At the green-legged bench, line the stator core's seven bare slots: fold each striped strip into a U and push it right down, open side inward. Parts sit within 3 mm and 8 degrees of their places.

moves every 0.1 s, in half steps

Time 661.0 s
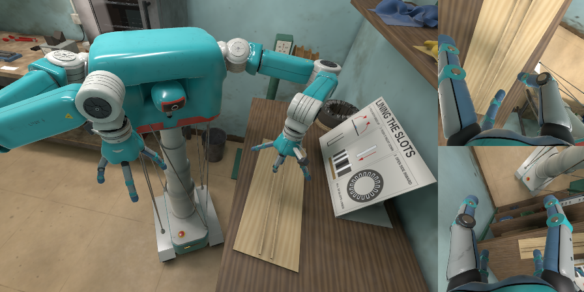C545 R451606329500600500595500531126t500427623i572500623m500572623r428500623e382575324 L552632358491599494445490417034t500524623i596500608m500477623r404500608e593588423

L455442460509494486500
L465452471508494491500
L473464480506496492500e479470454
L486480491
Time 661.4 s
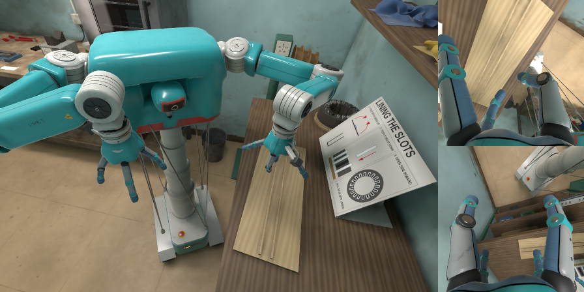C545 R451607329500600500595500531126t500427623i572500623m500572623r428500623e382575324 L544622351500600500448500415034t500524623i596500608m500477623r404500608e587583408

hold
L499496502
hold
hold
hold
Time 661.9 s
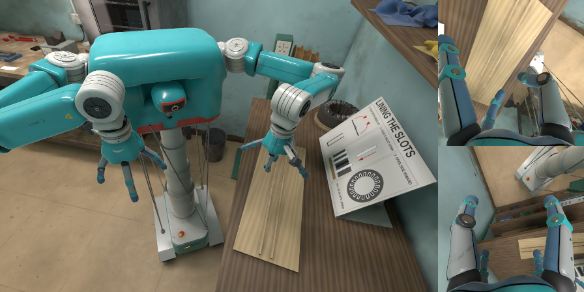C545 R451606329501600500595500531126t500427623i572500623m500572623r428500623e382575324 L543621351500600500448500415034t500524623i596500608m500477623r404500608e586582407

L500498503
hold
hold
B500500494
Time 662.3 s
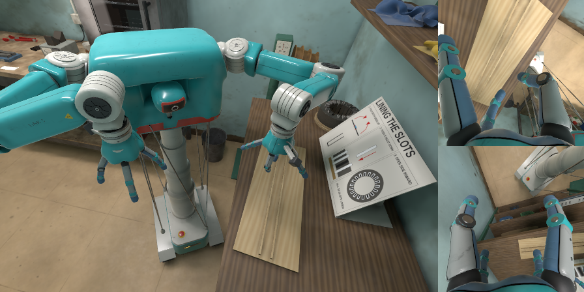C545 R451606329500600500595500531126t500427623i572500623m500572623r428500623e382575324 L543621351500600500448500415034t500524623i596500608m500477623r404500608e586582407

B499500482
B498500468
R496496505 L496496502 B497499456
B497498447
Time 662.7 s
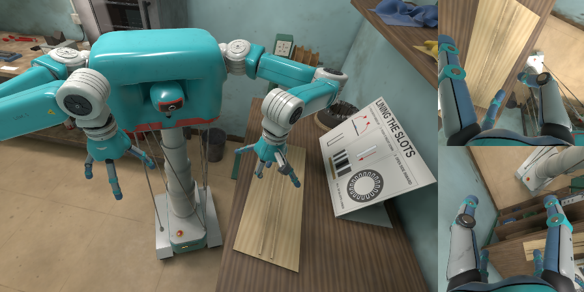C545 R442606331500600500598500521126t500427623i572500623m500572623r428500623e374575331 L535621343500600500440500420034t500524623i596500608m500477623r404500608e584582397

B497496437
R498498499 B497495429
L497498500 B496493425
B496490423
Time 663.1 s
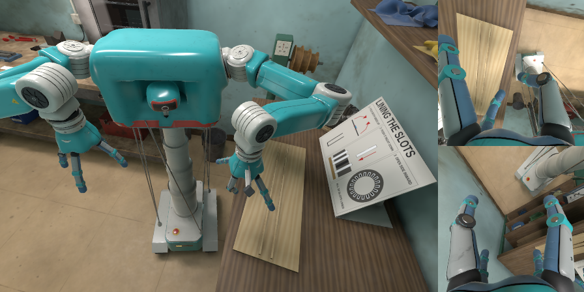C545 R425606335500600500600500504126t500427623i572500623m500572623r428500623e358575349 L520621331500600500427500432034t500524623i596500608m500477623r404500608e577582373

B496487422
B496485425
B495482431
B495479439
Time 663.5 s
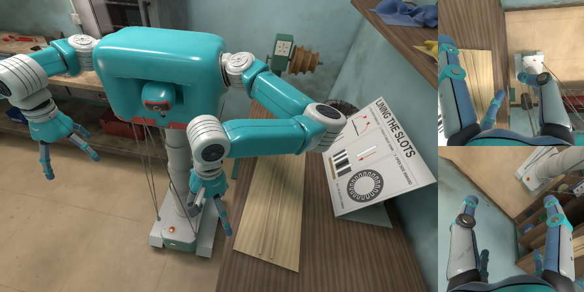C545 R405606344500600500598500480126t500427623i572500623m500572623r428500623e343575372 L495621318500600500413500451034t500524623i596500608m500477623r404500608e562582348

B495477447
B495474458
B496472470
R502498501 B497471477
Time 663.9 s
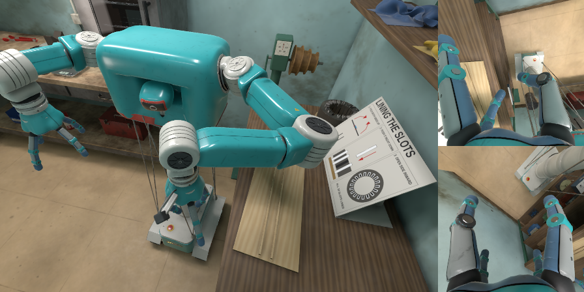C545 R397606349500600500595500470126t500427623i572500623m500572623r428500623e338575385 L484621314500600500408500461034t500524623i596500608m500477623r404500608e553582336

L502496504 B495470490
B485470499
R506496505 L506496505 B470471496
B458473494
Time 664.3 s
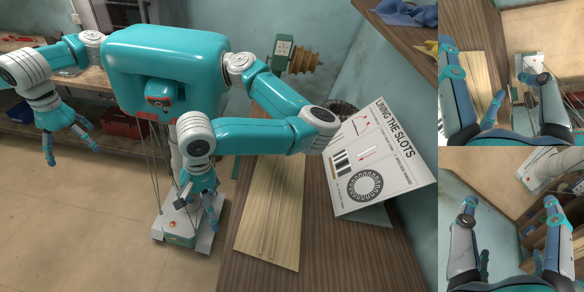C545 R404607355500600500597500475126t500427623i572500623m500572623r428500623e342575388 L493621325500600501410500456034t500524623i596500608m500477623r404500608e559582347

B452475496
B452476497
B457478496
B468479493
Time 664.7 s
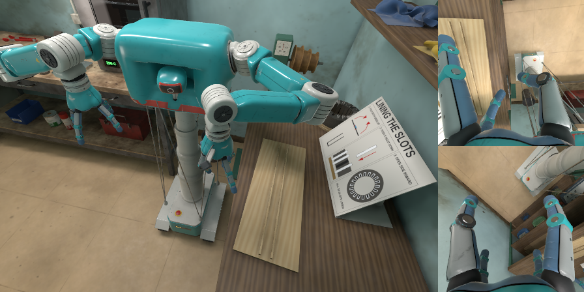C545 R412606374500600499598500480126t500427623i572500623m500572623r428500623e349575402 L503621348500600500413500451034t500524623i596500608m500477623r404500608e567582373

B484479487
hold
hold
hold
